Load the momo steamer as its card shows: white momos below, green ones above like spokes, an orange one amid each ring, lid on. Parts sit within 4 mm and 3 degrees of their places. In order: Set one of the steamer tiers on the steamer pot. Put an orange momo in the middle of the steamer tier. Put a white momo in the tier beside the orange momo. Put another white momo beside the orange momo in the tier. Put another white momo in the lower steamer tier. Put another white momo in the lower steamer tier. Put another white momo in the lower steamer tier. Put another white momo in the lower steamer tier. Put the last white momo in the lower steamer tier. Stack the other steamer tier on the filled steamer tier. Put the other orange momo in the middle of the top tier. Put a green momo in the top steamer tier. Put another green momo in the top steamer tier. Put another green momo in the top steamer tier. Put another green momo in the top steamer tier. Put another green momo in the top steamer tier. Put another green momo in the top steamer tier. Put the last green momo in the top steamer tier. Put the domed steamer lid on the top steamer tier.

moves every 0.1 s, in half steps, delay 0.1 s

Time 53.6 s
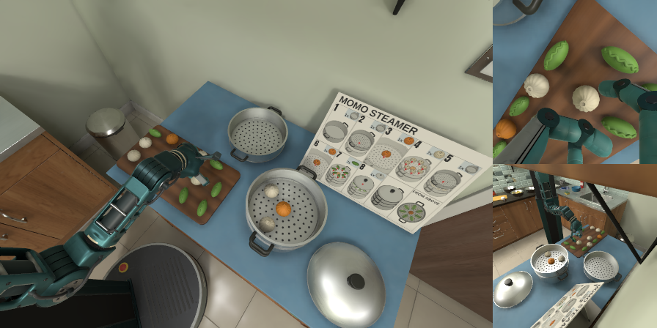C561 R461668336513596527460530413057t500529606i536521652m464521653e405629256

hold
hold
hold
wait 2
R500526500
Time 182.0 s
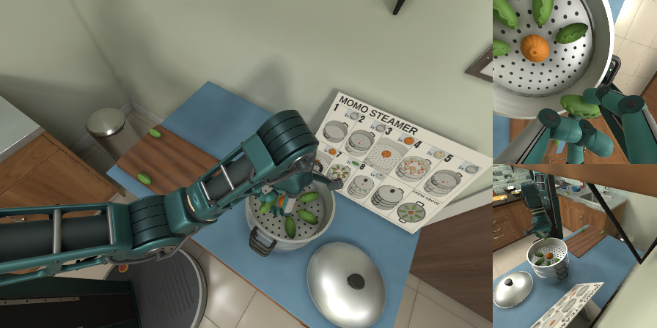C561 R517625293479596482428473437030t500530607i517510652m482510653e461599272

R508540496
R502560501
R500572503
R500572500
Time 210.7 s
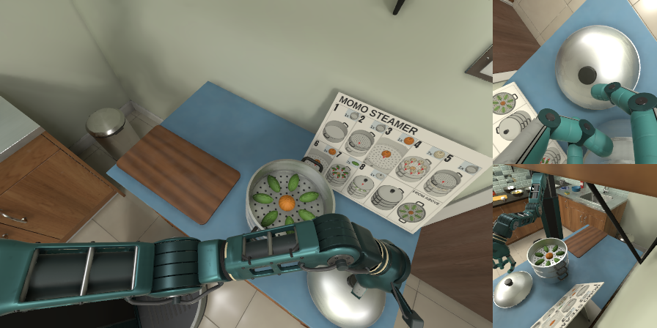C561 R571643255536593491410537522045t500530607i527516653m473516653e470608257

R520570485498502490500
R508550496
R502530501
R499512502
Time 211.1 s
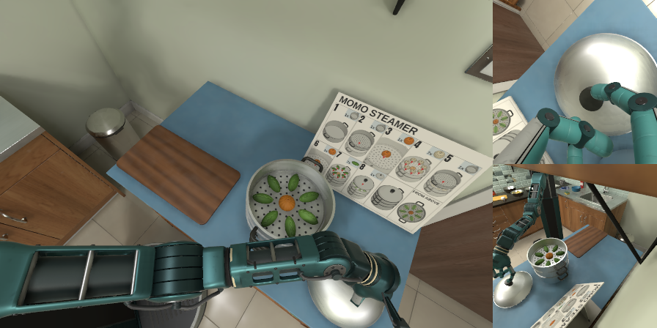C561 R575656252541591489412542523045t500530607i527516653m473516653e471608256

hold
R500502500
hold
hold
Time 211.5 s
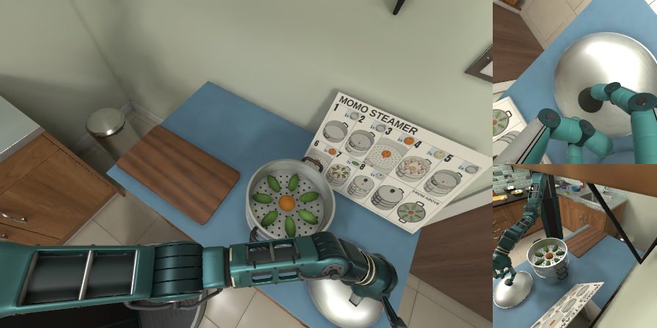C561 R575657252541591489412542522045t500530607i527516653m473516653e471608256

Ri508505500m492505500
hold
hold
hold
hold
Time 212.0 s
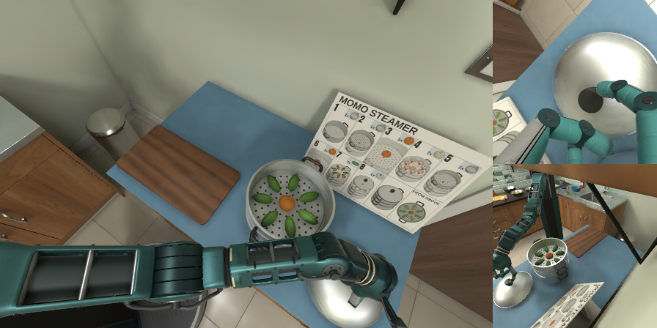C561 R575657252541591489412542522056t500530607i534520653m466520653e471608256

hold
hold
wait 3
R500520500
R501538498
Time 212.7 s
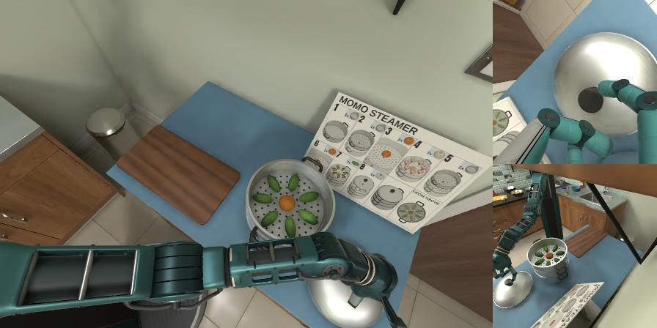C561 R575657252541591489412542522057t500530607i535520653m465520653e471608256

R501538498
R503526500
hold
R500504500
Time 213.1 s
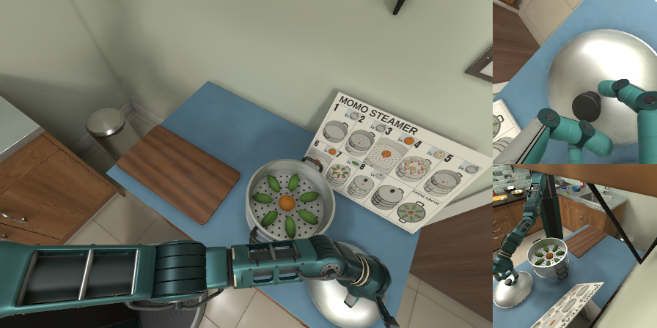C561 R576664252541591489412542522057t500530607i535520653m465520653e472606256

hold
hold
R500500500i491495500m508495500
Ri488493500m512493500
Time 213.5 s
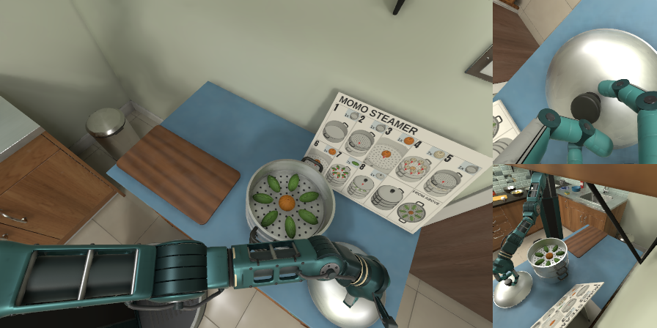C561 R576664252541591489412542522057t500530607i535520653m465520653e472606256

Ri488493500m512493500
Ri491495500m509495500
Ri493496499m508495499
Ri489494498m512493498
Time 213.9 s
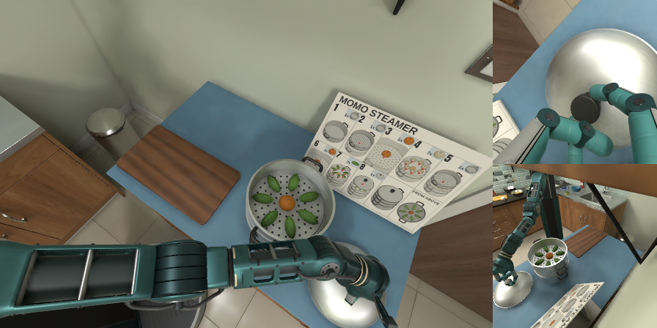C561 R576664252541591489412542522042t500530607i525514654m475515653e472606256

Ri485492495m515491496
Ri483490494m516491495
Ri481489492m519489492
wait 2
R500486500
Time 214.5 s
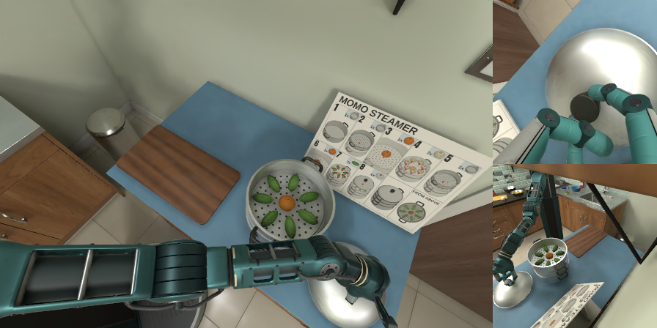C561 R576664252541591490412542522040t500530607i524514654m476514655e472606256

R500468500
R502452501
R500446500
R499460502
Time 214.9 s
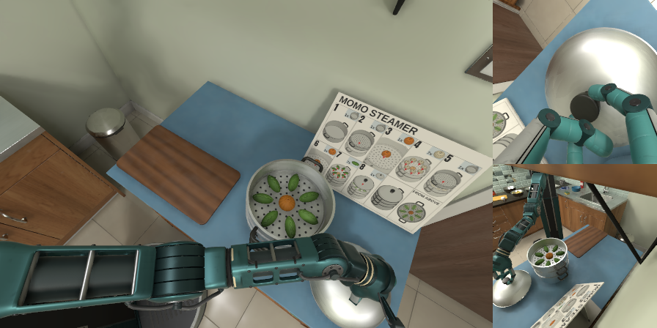C561 R576657252541591489412542522040t500530607i524514654m476514655e471608256

hold
hold
hold
R500490500
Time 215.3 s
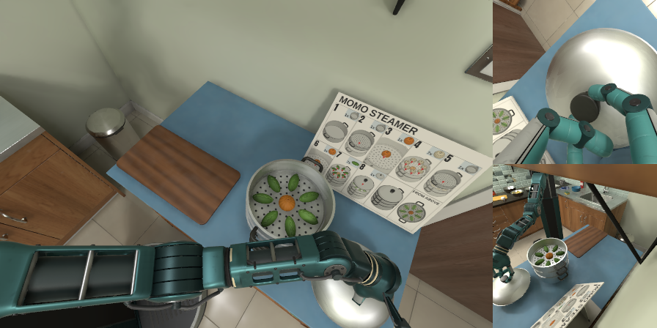C561 R576654252541591489412542522040t500530607i524514654m476514655e471608256

R500480500
R498462499
R500446500
R500434500
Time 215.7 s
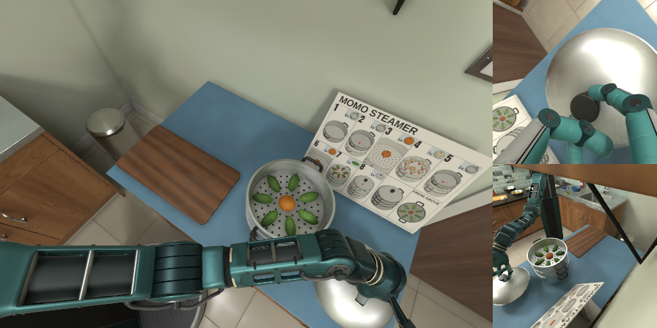C561 R576649252541591489412542522040t500530607i524514654m476514655e471608256

R500426500
R500422500
R499422502
R499422502
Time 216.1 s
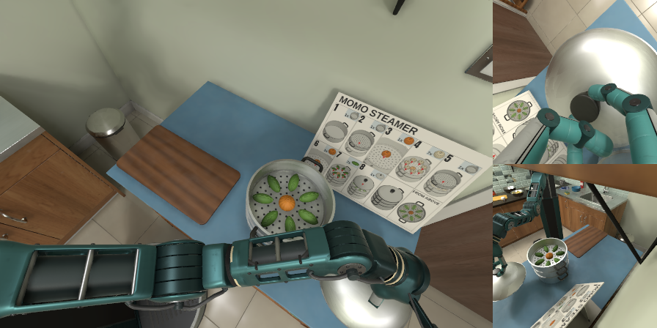C561 R576634252541591489412542522040t500530607i524514654m476514655e472605256

R499422502
R497424500
R495428503
R486440517
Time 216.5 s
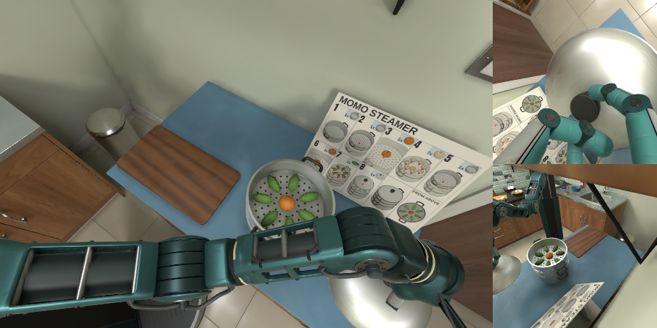C561 R575618252541591489412542523040t500530607i524514654m476514655e475600256

R471454531
R455472551
R440488565
R431498576
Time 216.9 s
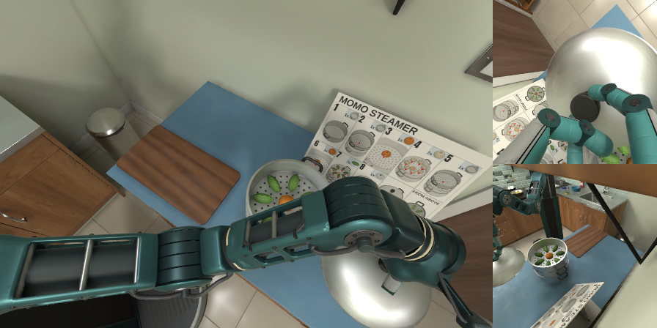C561 R568610260541590490412543522040t500530607i524514654m476514655e475600260

R429500579
R427500580
R427500580
R427500580
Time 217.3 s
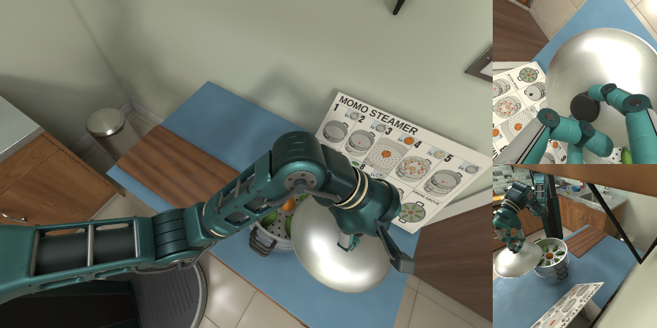C561 R554610276542590489412543522040t500530607i524514654m476514655e468608269

R427502580
R429500579
R433500574
R447502557
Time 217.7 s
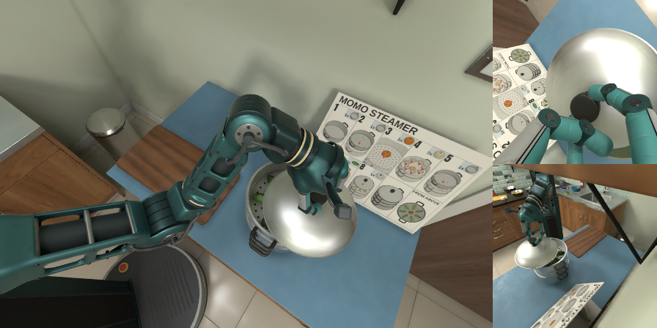C561 R539610292541590489412543523040t500530607i524514654m476514655e460613280

R461506540
R478510523
R491514511
R499510502
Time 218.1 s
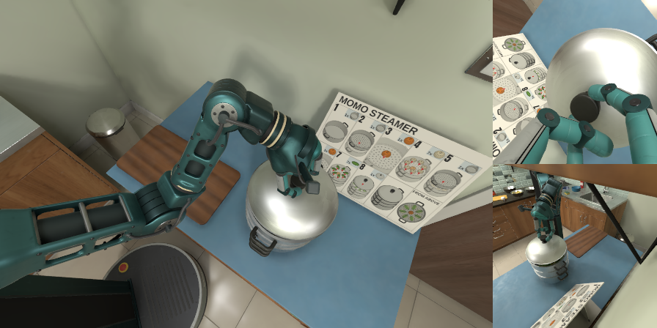C561 R532611300541590489412543523040t500530607i524514654m476514655e455615285

hold
hold
hold
R498506499
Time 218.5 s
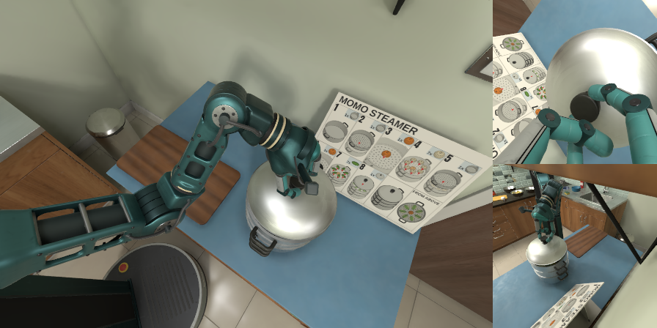C561 R532612300541591489412542523040t500530607i524514654m476514655e455616285

R497514500
R497518500
R499518502
R500514500
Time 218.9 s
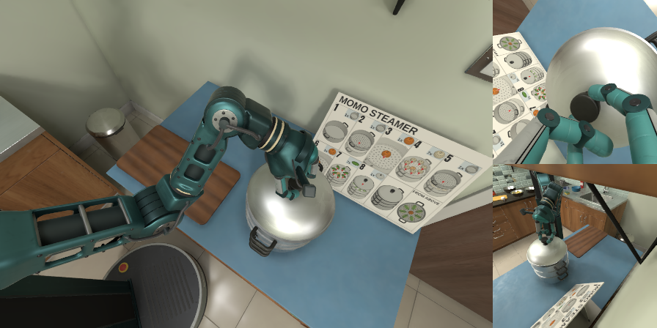C561 R531615300541591489412542523040t500530607i524514654m476514655e454617285

R500508500
R498504499
hold
hold
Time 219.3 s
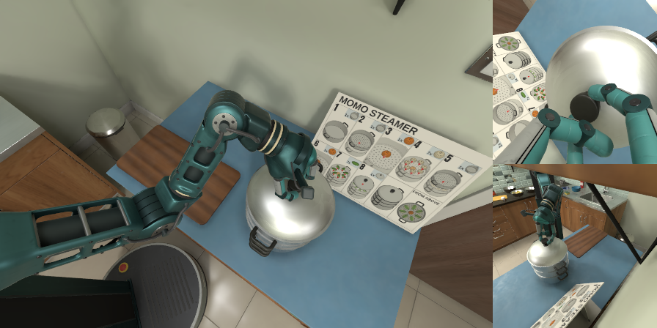C561 R531617300541590490412543523040t500530607i524514654m476514655e453618284

Ri510506500m490506500
Ri512507500m488507500
hold
Ri511507499m489507499
R500500500i503502499m497502499
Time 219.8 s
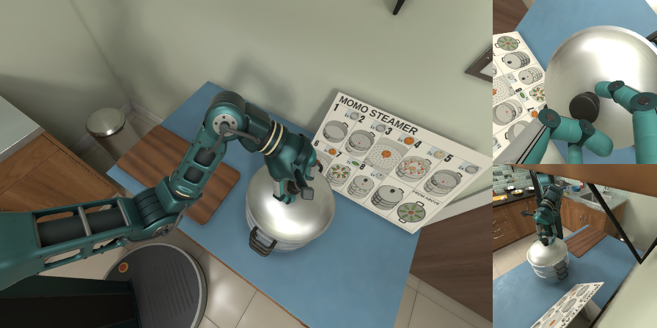C561 R531617300541591489412542523055t500530607i533519654m467519655e453618284

Ri500500499m500500499
Rm502499499
Ri498499499m502499499
hold
hold
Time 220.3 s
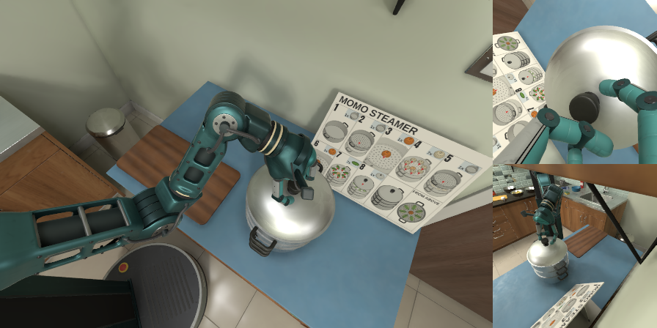C561 R531617300541591489412542523058t500530607i536521653m464521653e453618284

hold
R487490503501500498500
R471478504501500496500
R443460509502500494500
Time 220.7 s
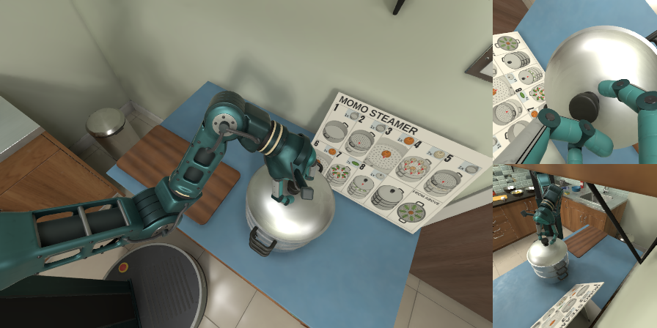C561 R531617300541591490412543523057t500530607i535520653m465520653e452618284

R416444513503500490500
R392436517505500488500
R380442519505500488500
R385458519505500488500
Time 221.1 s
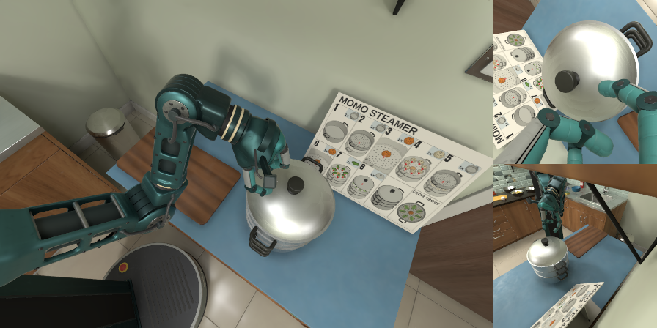C561 R515606302548588492416548524057t500530607i535520653m465520653e446620289

R401478516503500490500
R429492510502500494500
R456498505501502496500
R482500503
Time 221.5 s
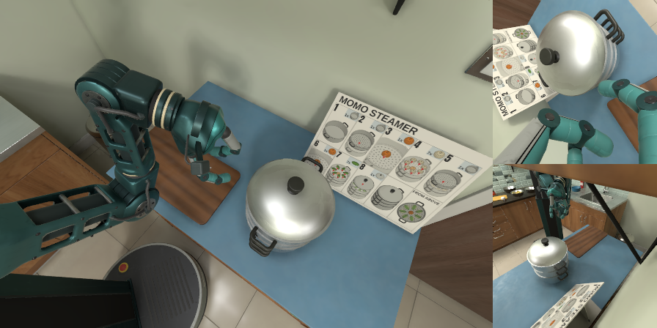C561 R494600306555584495420554525057t500530607i535520653m465520653e435623295

hold
hold
R500500500
hold
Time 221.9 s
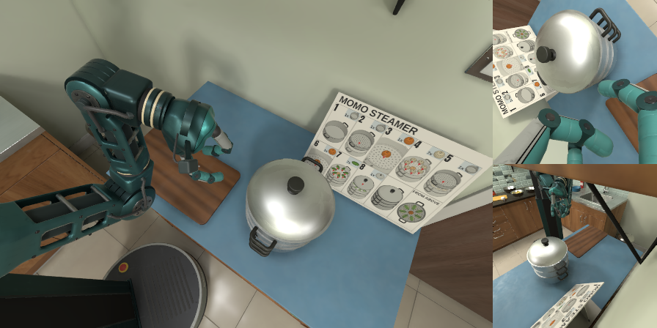C561 R492600306555583495420555526057t500530607i535520653m465520653e433624296

hold
hold
hold
hold
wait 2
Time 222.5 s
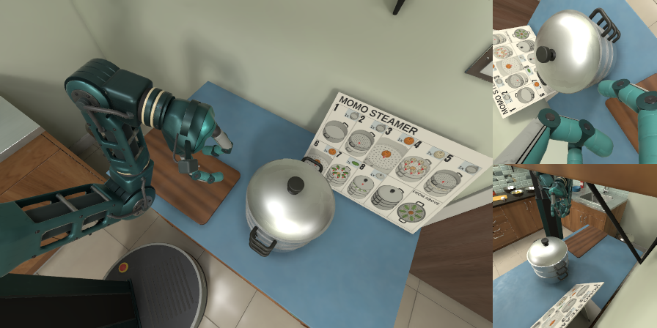C561 R492600306555583495420555526057t500530607i535520653m465520653e434624296

hold
hold
hold
hold
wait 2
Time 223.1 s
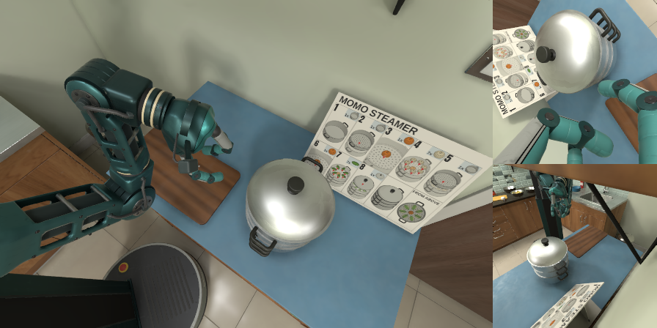C561 R492600306555583495420555526057t500530607i535520653m465520653e434624296

done
